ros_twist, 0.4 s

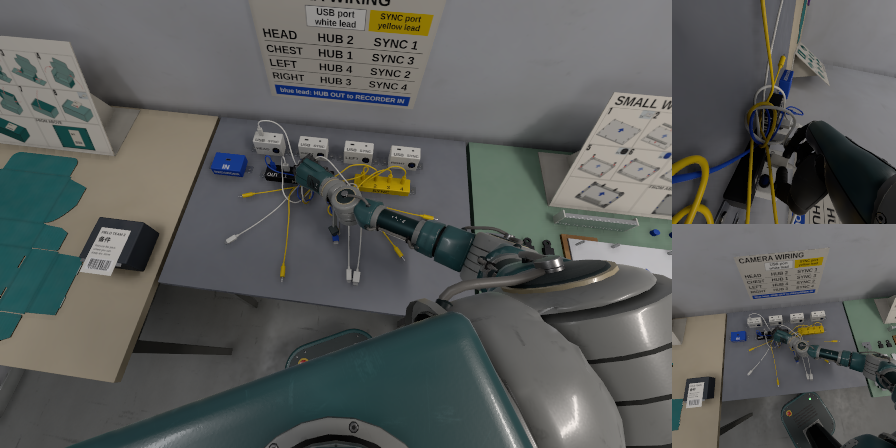R 601 -114 54, 82 -33 -46, 43 89 12, 5, tips 18 33 106, 18 60 108, 7 45 62, -10 43 56, -22 42 51. Base. Head -18 65. Camera 109 -22 741, 39 -13 -91, -31 -95 0

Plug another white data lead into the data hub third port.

twist: {linear: {x: -0.002, y: 0.000, z: -0.012}, angular: {x: 0.00, y: 0.00, z: 0.00}}
gripper: {position: 0.000}
thumb: {thumb_x: 0.002, thumb_y: 0.020, thumb_z: -0.012}
index: {index_x: 0.004, index_y: -0.018, index_z: -0.011}
middle: {middle_x: 0.000, middle_y: 0.000, middle_z: 0.000}
ring: {ring_x: 0.000, ring_y: 0.000, ring_z: 0.000}
little: {little_x: 0.000, little_y: 0.000, little_z: 0.000}
cmd_vel: {linear: {x: 0.000, y: 0.000}, angular: {z: 0.000}}
head: {pan: 0.00, tilt: 0.00}
